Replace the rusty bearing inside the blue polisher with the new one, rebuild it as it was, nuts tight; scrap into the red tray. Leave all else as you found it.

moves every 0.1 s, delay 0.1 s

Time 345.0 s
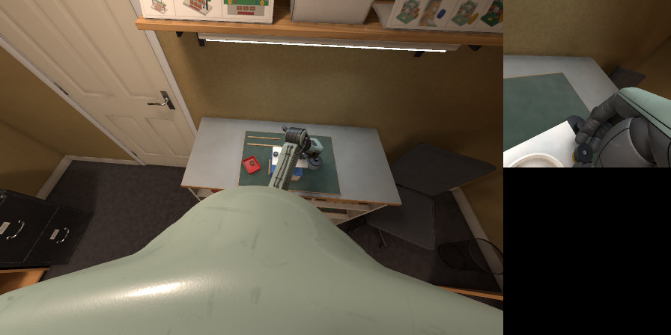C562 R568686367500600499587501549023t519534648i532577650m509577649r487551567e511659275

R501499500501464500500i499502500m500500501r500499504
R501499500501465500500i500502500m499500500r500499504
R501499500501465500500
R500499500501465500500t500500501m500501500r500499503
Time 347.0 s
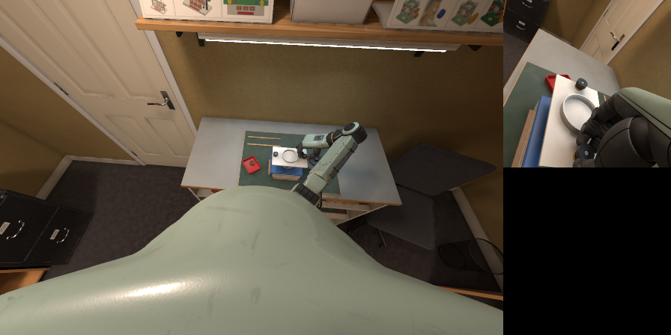C562 R569686367500600500416500554016t520540648i530574649m508576649r487548575e540644292

R499500500500534500500t502523492i499489497m500491497r500500497
R499500500500541500500t502526490i498488496m500490496r500501497
R499500501500543500500t502527490i498487496m500489496r500501497
R500500501500542499500t503528489m500488495r500501497
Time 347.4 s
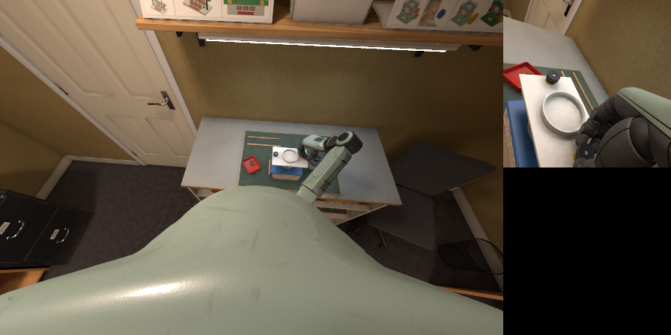C562 R568686367500600499459501591015t519540648i531573649m508576649r487549571e530653281

R500500501501540499500r500501497
R500500501501538499500
R500500501500537500500
R501500501500536500500r500502499
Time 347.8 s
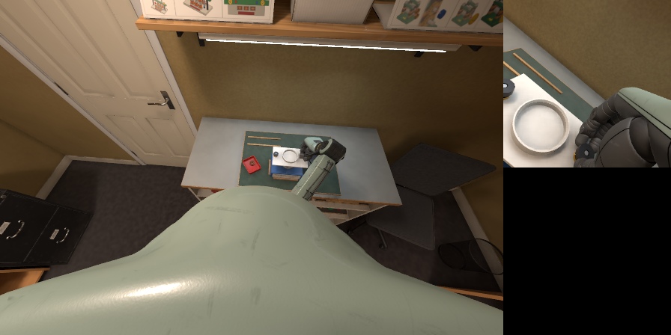C562 R568686367499600500517500599015t519540648i532573649m508576649r487550568e519659273

R501500501500535499500
R501499501500534499500
R501499501500534499500
R502500500500534499500
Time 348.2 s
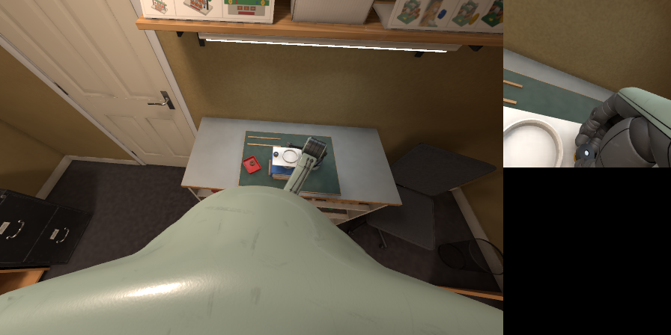C562 R568686367500600500564500577015t517540648i532572649m508576649r487552568e513660271

R502500500499534500500t507528489
R502500500499536500500
R502499499499536500500
R502499499499529500500
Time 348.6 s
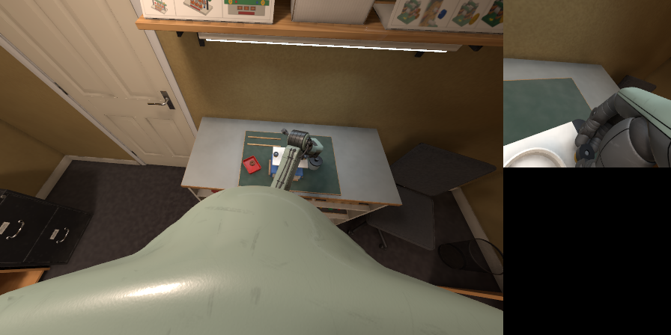C562 R568686367500600501594500534014t516540648i532572649m509576649r487552568e511659277

R502499499499520500500
R502499498499515500500t511528489m499487495
R503499497499514500500
R503499497499515500500t514528489
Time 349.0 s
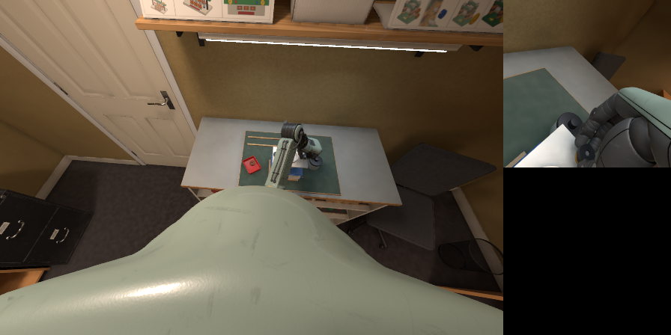C562 R568686368500600501600499510014t514540648i532571649m509577649r487552568e511657283

R502499497499515500500
R502499497499520501500
R502500497499528501500
R502499497498524501500t515529489i496488495m499486494
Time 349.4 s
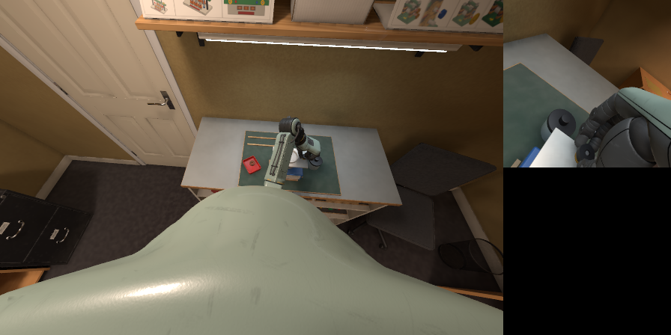C562 R568686368501600501598500480014t514540647i532571649m509577649r487552568e512654290

R500500499500495500500
hold
Rt518529489i497489496
R501500499
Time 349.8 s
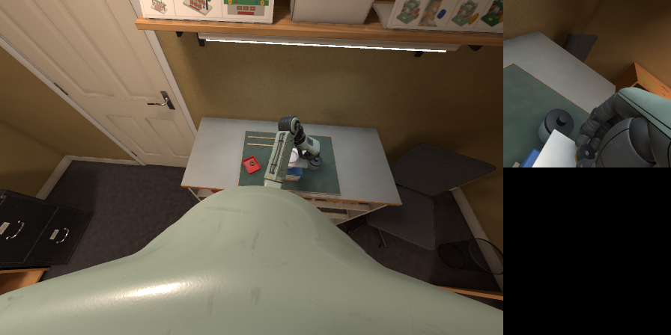C562 R568686369501600502599499485015t515540648i531572649m509577649r487552568e512654289

hold
Rt512522493i497490497m499489496
R501499499t504508498i499497499m500496499
R501499499t500499500i500501500m501500500
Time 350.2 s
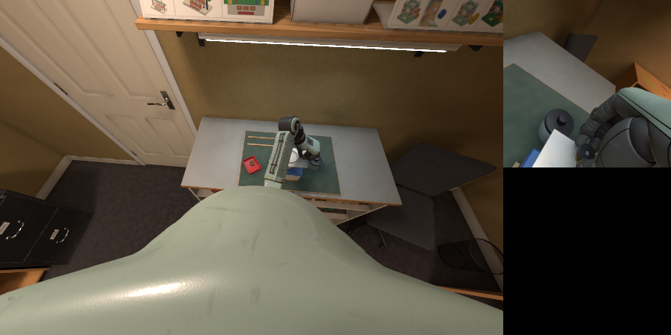C562 R568686368501600502599499485016t515540648i531572649m508577649r487552568e512654289

R501498499m500501500
R500498499t501500500i500501500
Rt502500500i500501500m500501500
Rt502499500i500503500m500503500
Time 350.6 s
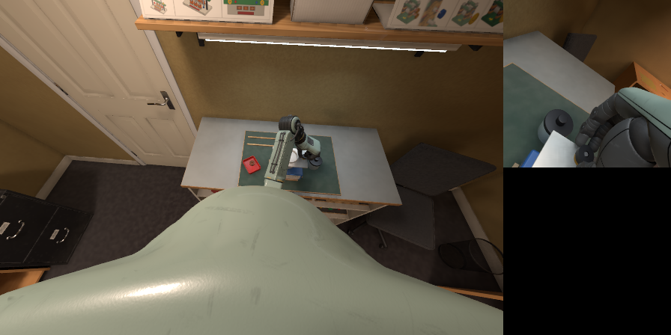C562 R568686368501600502599499484020t514537648i532574650m508578649r487552568e512654289

Rt503494500i499505500m500505500r500498503
Rt504494500i499506500r500499506
R500498500t503497500i499503500m500501500r500499506
R500490500t502495500i500504500m500503500r500499507
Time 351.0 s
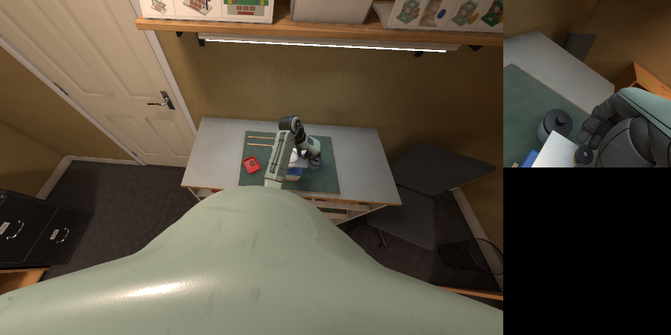C562 R568685368501600501599500484030t518533648i531580650m508583649r487551573e512654290

R501482500500499500500t501495500i500503500r500498505
R507481502500493500500m500502500r500498504
R515486504499488500500t500499500m500499500
R521492505499485500500r500500502
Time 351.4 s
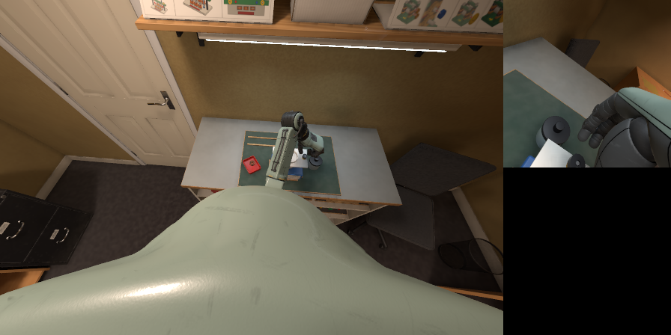C562 R571678369501600501600500494037t519528648i531583650m509585649r487548579e514653291

R524497506500484500500
R525500507500483500500
R525502507500483500500
R524506507501484500500
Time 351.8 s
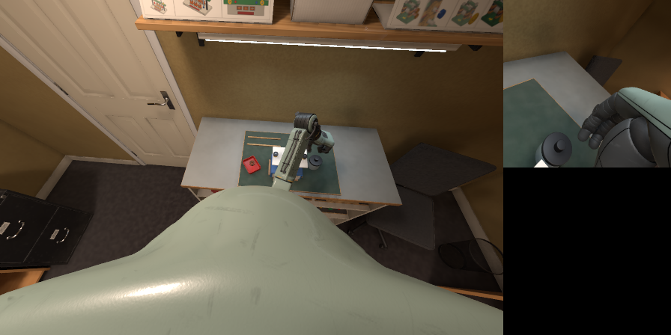C562 R582678372500600500598500519036t519528648i531583650m508584649r487549580e519653290

R522511506501484500500
R519516505500483500500
R515520504500483500500
R510523503501484500500
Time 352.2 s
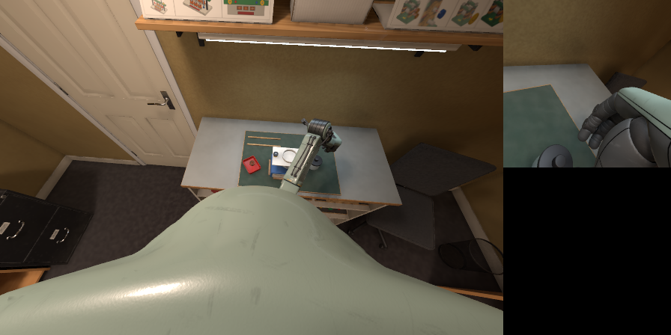C562 R590684374499600499590501544036t519528648i531583650m508584649r487549580e523653287

R507526502501484500500
R505527501501483499500
R503526500500484500500
R501523499500486500500
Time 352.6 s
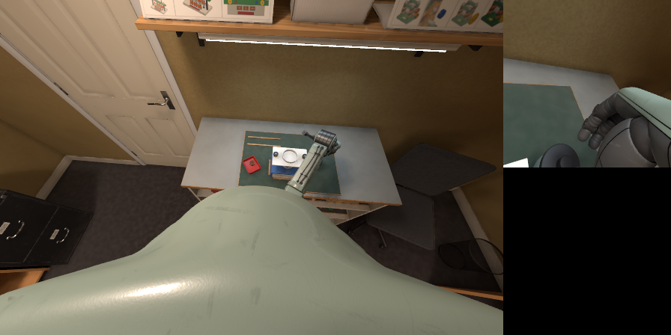C562 R593695375499600499576501564036t519528648i531583650m508584649r487549580e525654283

R500518500501489500500
R499510500
R499503500500499500500
hold
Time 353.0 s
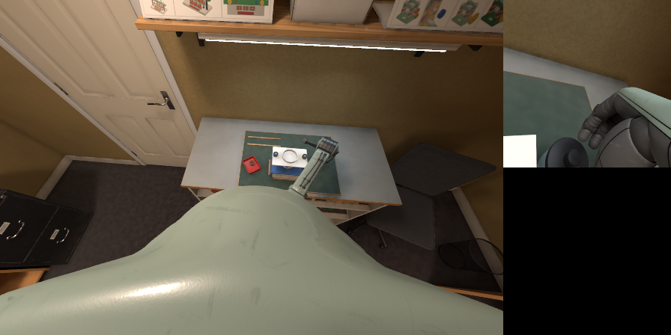C562 R593700375499600499570501572036t519528648i531583650m508584649r487549580e525654282

hold
R499507501501499500500
R499514502i500499500m500499500
R499516501t500504500i500496500m500496500
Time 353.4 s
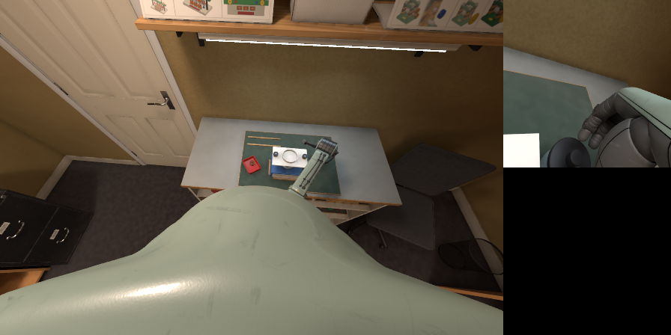C562 R593703375499600500569501572036t519528648i531583650m508584649r487549580e525655282

R499512500t500507500i500492500m500492500
R499507500t500510500i500490500m500490500
R500502500t500510500i500493500m500490500
Ri500495500m500496500
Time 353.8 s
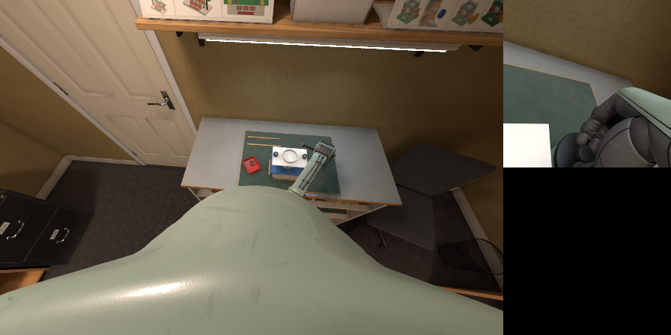C562 R593707376499600500569500572017t519537648i531574650m509574650r487549580e525655281

Rt501502499i499499499m499499499r500500499
Rt501510496i498495498m499496497r500500496
Rt502518493i498491496m499491495
R500498500t502518494r500500496
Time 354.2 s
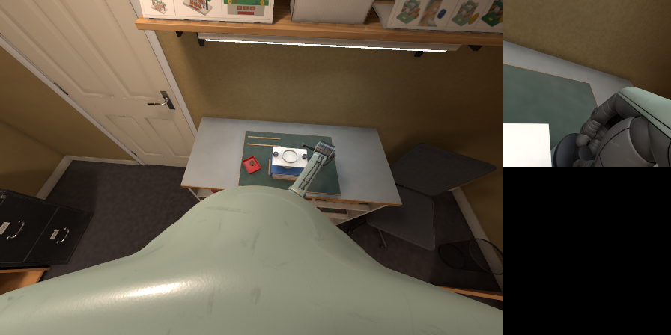C562 R593707375499600500569500572015t520539648i530573649m508573649r487549577e524655281

R500490500500499499500t502519494i499489497m500490497r500500497
R500480500500497499500t501518494r500500497
R499466500500494500500r500500497
R498454500500491500500r500501497
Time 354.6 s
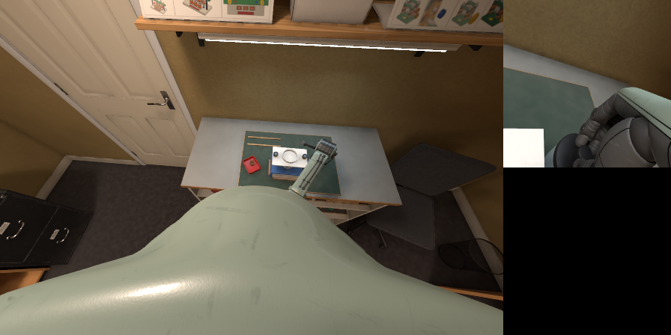C562 R592699375500600500565500576014t520539648i531572650m508572650r487549573e525655281

R497448499500488500500
R495446499500487501500r500501497
R492446499500488501500
R487447499500488500500
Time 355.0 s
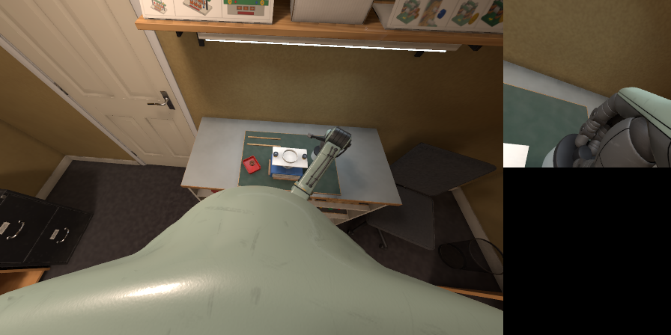C562 R590676375500600500551500586014t520539648i531572650m508572650r487550569e529652284

R481450497499488500500r500501498
R474456496499488501500
R466469495500488501500
R460483494500489501500
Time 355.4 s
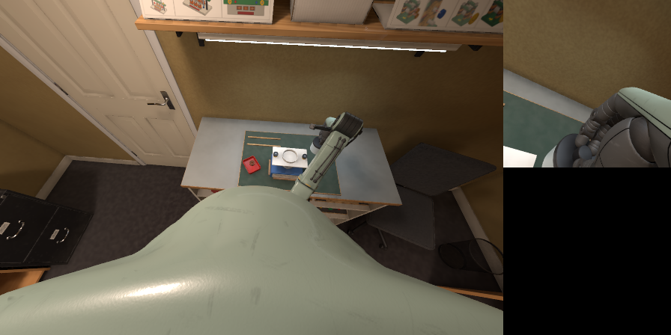C562 R579658373501600501535499594014t520539648i531572650m508572650r487551567e530651287

R455497493499489501500
R451507493499488501500
R451513493499488501500
R456514493500489501500
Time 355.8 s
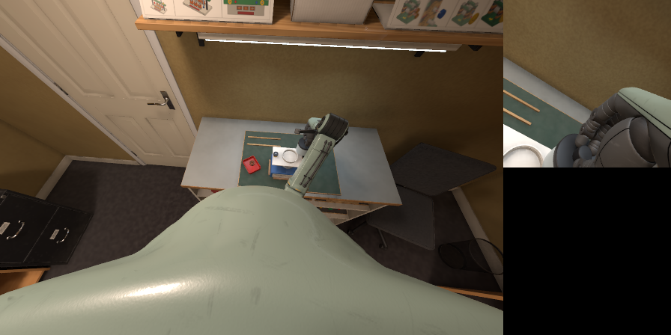C562 R559660370500600500518500598014t520539648i531572650m508572650r487551567e522655282

R469513495500492501500
R482512497500495501500
R493506499
R498502500
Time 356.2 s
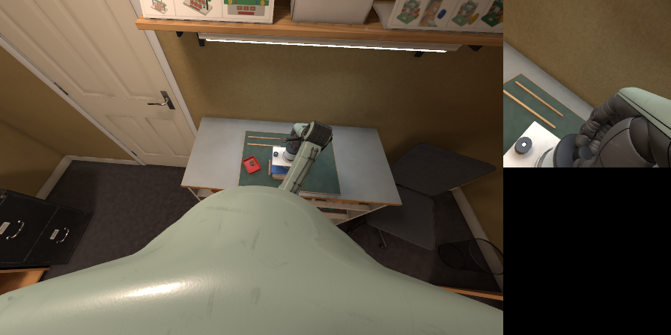C562 R550665369500600500510500600014t520539648i531572650m508572650r487551567e517658278

hold
R500499500500499500500
hold
hold
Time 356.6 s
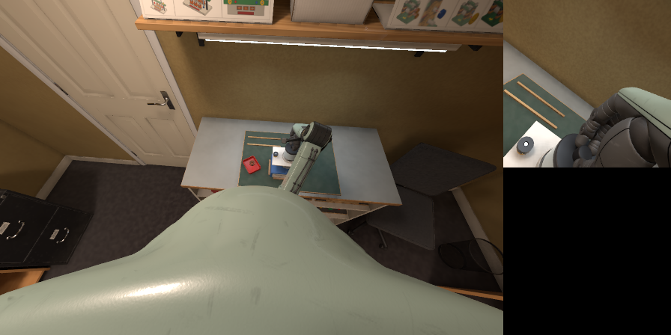C562 R550665369500600500509500600014t520539648i531572650m508572650r487551567e517658278

R500505500
R501511500
R500512500
R500511500t500514496i498492498m499493497r500501500
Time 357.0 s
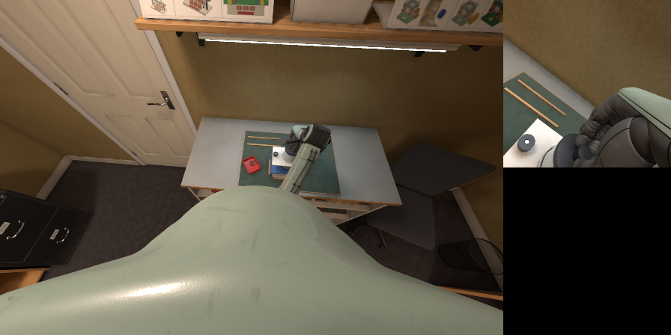C562 R550669369500600500509500600014t520539648i531572650m508572650r487551567e516658276

R500507500t500505499i499497499m500497499r500501500
Rt500499500i500501500m501500500r500499500
Rm500501500r500499500
R500499500i500501500m500501500
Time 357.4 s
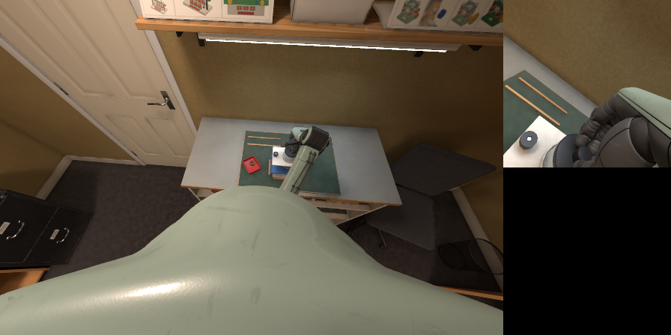C562 R550671369500600500509500600018t519537648i531573650m508574650r487551567e515659275

Rt500500499i500501500m500501500
Rt500498500i500503500m500503500
Rt500493500i500508500m500508500r500499504
Rt500490501i500509500m500509500r500499506
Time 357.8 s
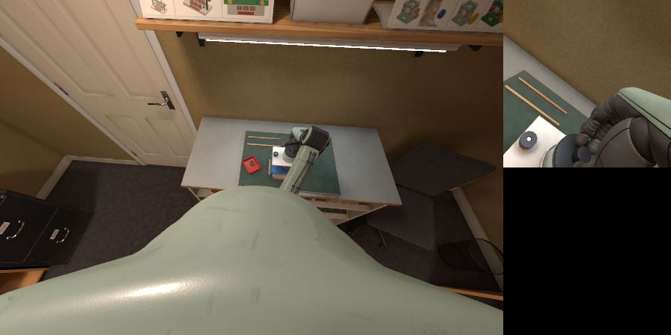C562 R550671369500600500509500600024t519534648i531577650m508578650r487550568e516659276

Rt500494501r500497508
R500493500r500499507
R500483499t500501500i499500500m500500499r500500506
R499473494t500498500i500503500m500503500
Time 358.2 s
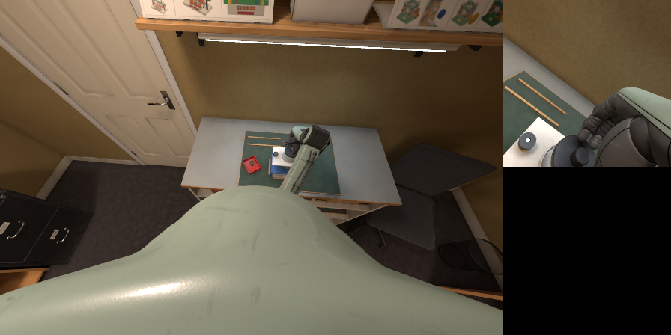C562 R550668369500600500509500600036t519528649i531584650m508584650r487548578e516658277

R498466487t500494500i500506500m500507500r500500502
R499470483t500491500i500509500m500510500
R499480483t500491500i500509500m500509500
R499490489
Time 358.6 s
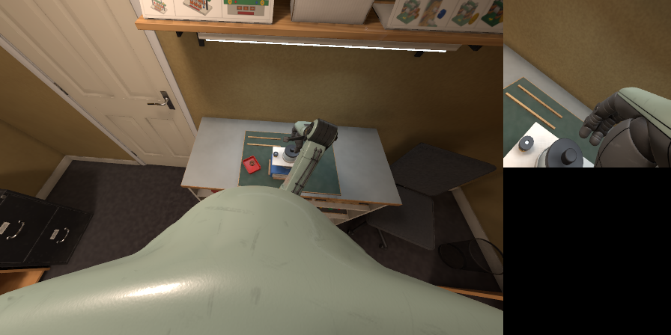C562 R549656363500600500509500600054t519520649i531593650m508593650r487548580e519657279

R499497496
hold
hold
hold
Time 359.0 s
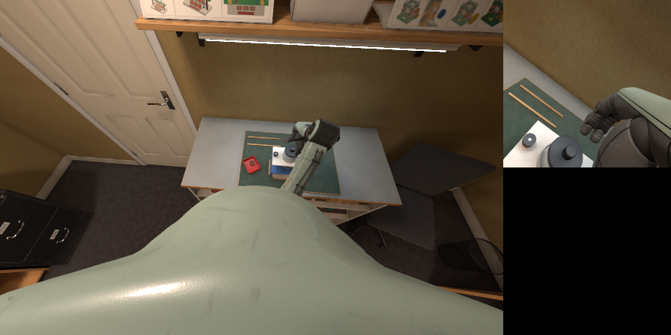C562 R549655362500600500509500600059t519517649i531595650m508596650r487548580e519657279

hold
hold
hold
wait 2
R500499500
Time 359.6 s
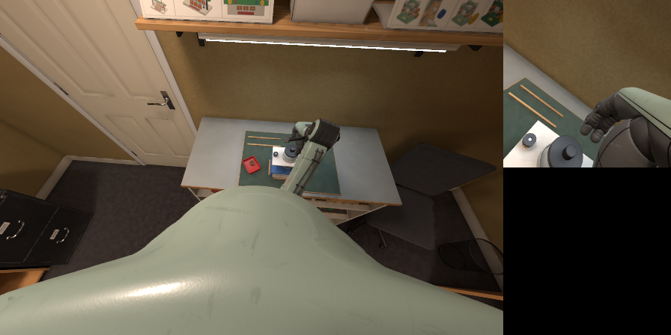C562 R549655362500600500509500600059t519517649i531595650m508596650r487548580e519657279

hold
hold
hold
hold
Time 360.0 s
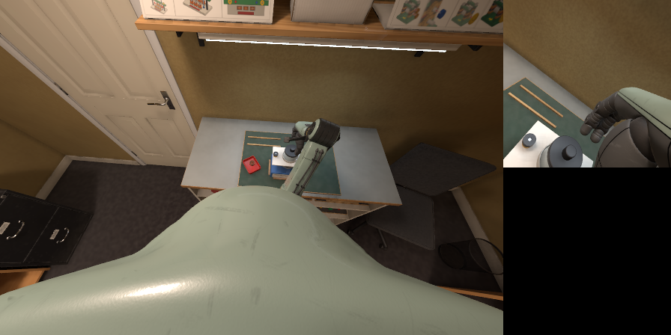C562 R549655362500600500509500600059t519517649i531595650m508596650r487548580e519657279

hold
hold
hold
hold
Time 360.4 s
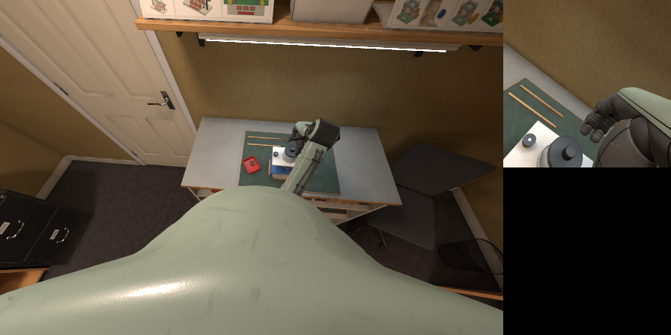C562 R549655362500600500509500600059t519517649i531595650m508596650r487548580e519657279

done
